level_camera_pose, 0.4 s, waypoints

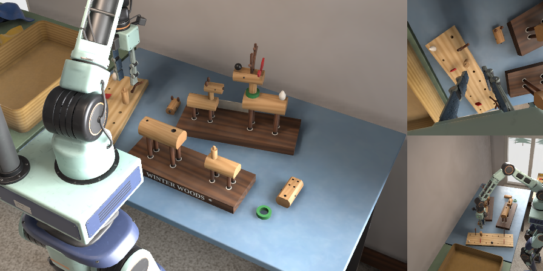R -267 1058 1429, 0 100 -2, 86 -1 -50, 42. Base. Camera 1208, -1 68 73, 100 2 0
R433765607500600498586499450042 B500500500

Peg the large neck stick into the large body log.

R428770613500600499586500450042
